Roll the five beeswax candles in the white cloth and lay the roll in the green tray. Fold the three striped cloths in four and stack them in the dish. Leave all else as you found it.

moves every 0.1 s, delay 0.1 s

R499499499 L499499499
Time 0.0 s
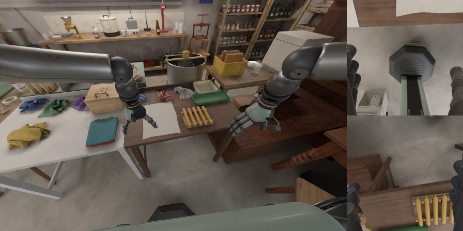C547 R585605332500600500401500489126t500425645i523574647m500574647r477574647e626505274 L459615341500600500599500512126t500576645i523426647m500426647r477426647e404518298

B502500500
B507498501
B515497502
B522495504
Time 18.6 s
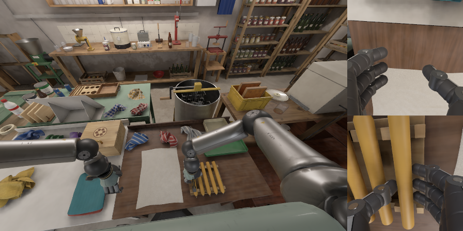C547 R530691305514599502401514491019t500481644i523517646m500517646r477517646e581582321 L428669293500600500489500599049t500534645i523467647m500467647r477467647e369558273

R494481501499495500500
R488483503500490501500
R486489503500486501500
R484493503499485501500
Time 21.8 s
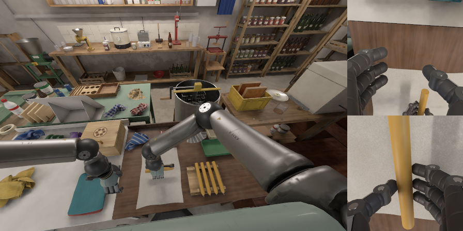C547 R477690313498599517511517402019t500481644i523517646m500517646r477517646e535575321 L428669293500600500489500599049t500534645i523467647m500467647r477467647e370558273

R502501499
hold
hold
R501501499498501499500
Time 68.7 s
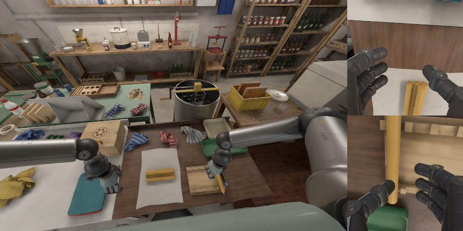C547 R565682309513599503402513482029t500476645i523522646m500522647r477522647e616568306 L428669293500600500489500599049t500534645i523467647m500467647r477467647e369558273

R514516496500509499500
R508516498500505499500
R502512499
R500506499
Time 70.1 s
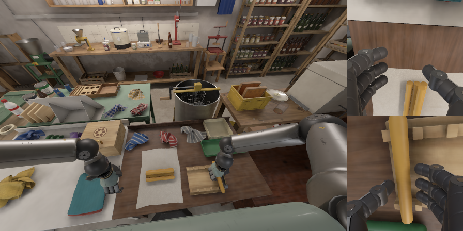C547 R569691309514599501401514491029t500476645i523522646m500522647r477522647e616572305 L428669293500600500489500599049t500534645i523467647m500467647r477467647e369558273

R500504499
R500503499
R500502499
R500502499501500500500
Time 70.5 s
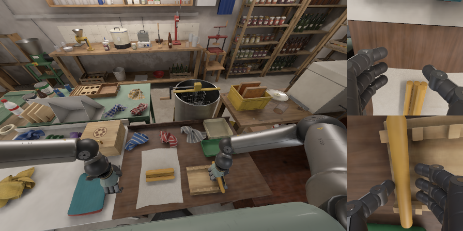C547 R569693308514599501401514491029t500476645i523522646m500522647r477522647e616573305 L428669293500600500489500599049t500534645i523467647m500467647r477467647e369558273

hold
hold
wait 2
R501499500t500501500i500499500m500497499r500497499
R502499500t500504500i500496500m500494499r500494499
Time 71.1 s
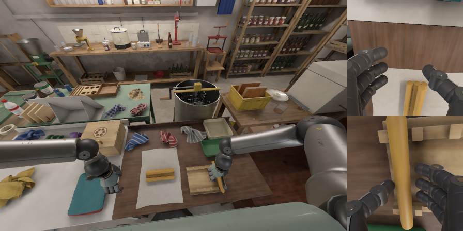C547 R569693309514599502401514491029t500476645i523522646m500522647r477522647e616574305 L428669293500600500489500599049t500534645i523467647m500467647r477467647e369558273

hold
R501500499t500504500i500496500m500495500r500495500
Rt500504500i500496500m500496500r500496500
Rt500499500i500496500m500501500r500501500
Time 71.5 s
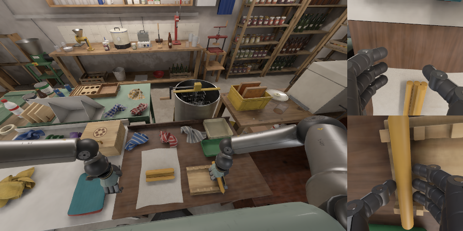C547 R569693309514599502401514491021t500479645i523518646m500517647r477517647e616574304 L428669293500600500489500599049t500534645i523467647m500467647r477467647e369558273

Ri500499500r500501500
Rt500504498m500498499r500498499
Rt500510497i500498499m500495499r500495499
Rt500512496i500496498m500493498r500493498
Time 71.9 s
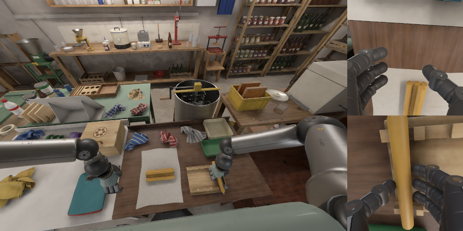C547 R569693309514599502401514491020t500479644i523517647m500517646r477517646e616574304 L428669293500600500489500599049t500534645i523467647m500467647r477467647e369558273

Ri500495498
hold
R500498499t500509497
R500494499e500495502
R499489500e500492503
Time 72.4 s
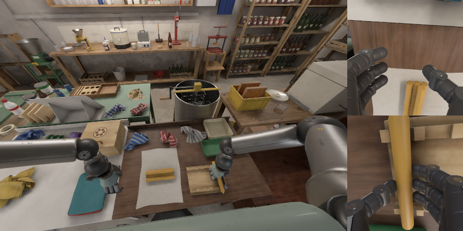C547 R569693309514599502401514491019t500481644i523517646m500517646r477516646e617573304 L428669293500600500489500599049t500534645i523467647m500467647r477467647e369558273

R495483500499498500500e501490504
R490479499499496500500e496491506
R479482498500492500500e485496513
R470488498500488499500e474501521
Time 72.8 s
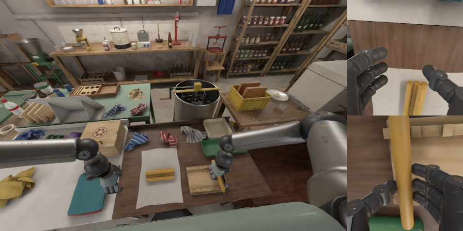C547 R566686309514599502402514486019t500481644i523517646m500517646r477516646e614570307 L428669293499600500489500599049t500534645i523467647m500467647r477467647e369558273

R466492498500487499500e467504523
R464493499501487499500e465503523
R465494498501487499500
R466494498500486499500
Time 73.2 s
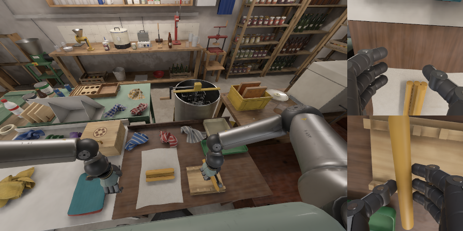C547 R551682308514599505407515467019t500481644i523517646m500517646r477516646e599571317 L428669293500600500489500599049t500534645i523467647m500467647r477467647e369558273

R467494498500486499500
R466494498501486499500
R467495498502485499500
R469497498503484498500e457501511
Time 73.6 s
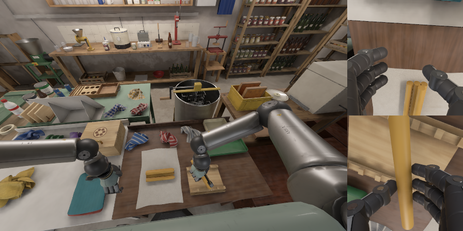C547 R536680307514599509416517448019t500481644i523517646m500517646r477516646e583573323 L428669293500600500489500599049t500534645i523467647m500467647r477467647e369558273

R471498497504484498500e454495511
R472498498504484499500e456490509
R473498498504485499500e460494505
R474499498504485498500e463499502
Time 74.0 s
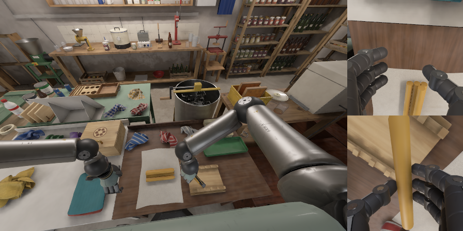C547 R523679307513597518432522430019t500481644i523517646m500517646r477516646e563571326 L428669293500600500489500599049t500534645i523467647m500467647r477467647e370558273

R474499498504484498500e459495500
R474498498504484498500e458490499
R474498498505484498500e461493497
R474499497504484499500e468497495
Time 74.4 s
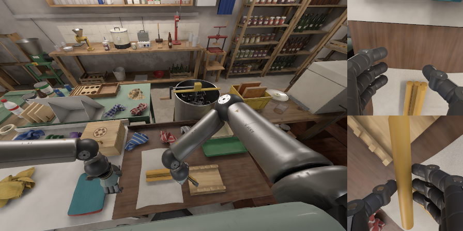C547 R511679306511596527451529418019t500481644i523517646m500517646r477516646e545568326 L428669293500600500489500599049t500534645i523467647m500467647r477467647e369558273

R474499497504484499500e471500493
R474498498504484498500
R474498498504484498500
R473499498505484499500
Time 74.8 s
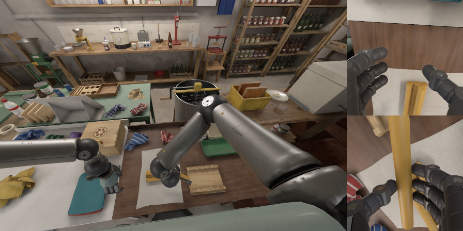C547 R499679305506593535473535410019t500481644i523517646m500517646r477516646e533568322 L428669293500600500489500599049t500534645i523467647m500467647r477467647e370558273

R473499497505484499500
R474499497504484498500e483505492
R474500498504484498500e486505493
R476503498504485499500e486505492
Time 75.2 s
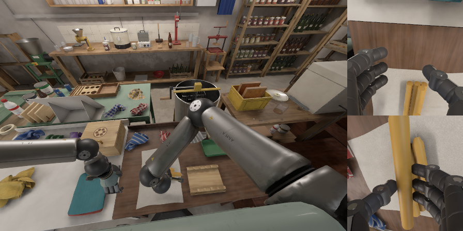C547 R486678305499591542497542409019t500481644i523517646m500517646r477516646e524570318 L428669293500600500489500599049t500534645i523467647m500467647r477467647e370558274

R482511499503489499500e494513494
R490518500502494499500e503522496
R496517500501497500500e508522497
R500512499e509516499
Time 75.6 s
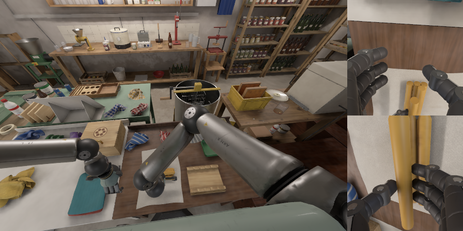C547 R479684305495589545511545411019t500481644i523517646m500517646r477516646e524578316 L429669293500600500489500599049t500534645i523467647m500467647r477467647e370558274

R502506499
hold
hold
hold
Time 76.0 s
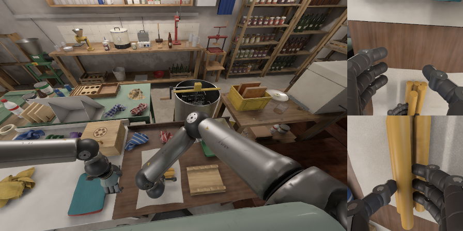C547 R479687305494589545511545412019t500481644i523517646m500517646r477516646e525580316 L428670293500600500489500599049t500534645i523467647m500467647r477467647e370558273

hold
R501500499
Re503504500
R501500499
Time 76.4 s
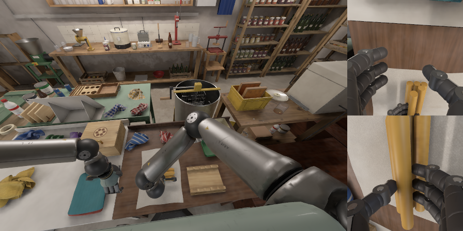C547 R479687305494589545511545411019t500481644i523517646m500517646r477516646e525580316 L428670293500600500489500599049t500534645i523467647m500467647r477467647e370558273

R501500499e507508500
R501501499e508509500
R502502499t500508498m500493498e504506499
R501502500501500500500e501503499
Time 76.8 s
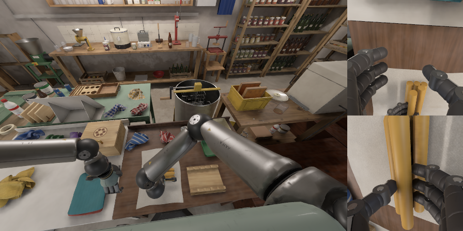C547 R479688305494589545511545411019t500481644i523517646m500517646r477516646e527583316 L428669293500600500489500599049t500534645i523467647m500467647r477467647e370558273

R501502500
R501502499
R501502499
R501502499
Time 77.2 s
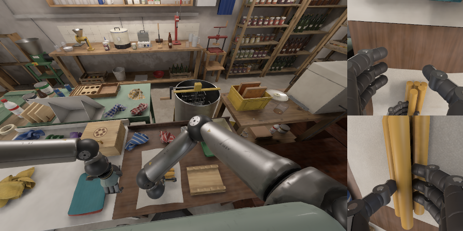C547 R479689305494589545511546412019t500480645i523517646m500516646r477516646e528585315 L428670293500600500489500599049t500534645i523467647m500467647r477467647e370558274

R502502499501500500500
R502502499
R501501500
R501501500
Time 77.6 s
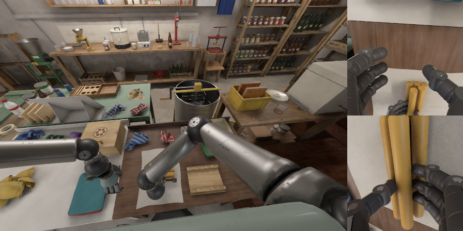C547 R479690305494589546511546412019t500480645i523517646m500516646r477516646e527585315 L428670293500600500489500599049t500534645i523467647m500467647r477467647e370558274

hold
R501499499
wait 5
Rt500508498m500494498r500495498
Rt500504499i500498499m500497499r500498499
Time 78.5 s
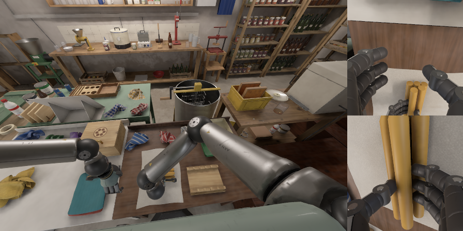C547 R479691305494589546511547412019t500480645i523517646m500516646r477516646e527585315 L428670293500600500489500599049t500534645i523467647m500467647r477467647e370558274

Rt500499500i500501500m500501500r500501500
hold
Rt500499500i500501500m500501500r500501500
Rt500499500i500501500m500501500r500501500
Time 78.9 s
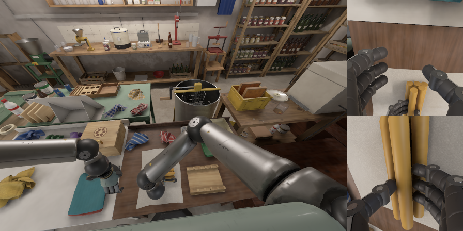C547 R479691305494589546511546412022t500479645i523518646m500518647r477517647e527585315 L428670293500600500489500599049t500534645i523467647m500467647r477467647e370558274

Rt500498500i500502500m500502500r500502500
Ri500502500m500502500r500502500
Ri500502500r500502500
hold
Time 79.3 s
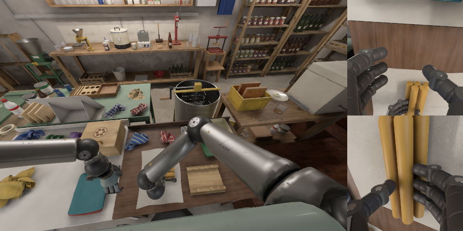C547 R479691305494589546511546412025t500477645i523520646m500519647r477519647e527585315 L428670293500600500489500599049t500534645i523467647m500467647r477467647e370558274

hold
Rm500501500
hold
hold
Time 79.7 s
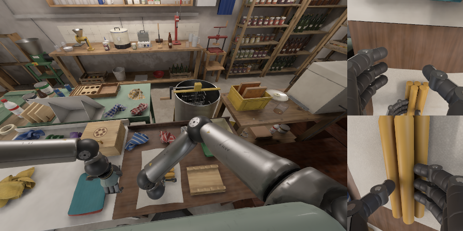C547 R479690305494589546511546412026t500477645i523521646m500520647r477520646e527585315 L428670293500600500489500599049t500534645i523467647m500467647r477467647e370558274

R501496498i500501500m500502500r500501500 L505500497t500498500i500503500m500503500r500503500
R501491498 L509502495t500495500i500505500m500505500r500505500
R501485498t500499500i500501500r500502500 L513504494i500505500m500505500r500505500
R503481496i500501500m500502500r500502500 L517505492499500500500t500495500i500505500m500505500r500505500
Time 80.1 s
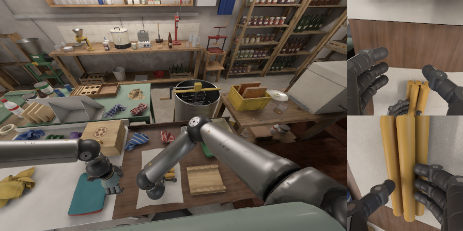C547 R479688305494588546511547412027t500477645i523521646m500521647r477520647e527584315 L431671292500600500488500599045t500532645i523470647m500470647r477470647e372559276

R508482491496500500500t500498500i500502500m500502500r500503500 L521506490t500495500i500505500m500505500r500505500
R514487486492501499500i500502500m500502500e509485510 L524507489t500499500i500501500m500501500r500501500
R518493483489501498500r500502500e510483510 L525507488t500493498i500503499m500503499r500503499
R520498482488500498500e517488510 L524507488499500500500t500499500i500502500m500502500r500502500
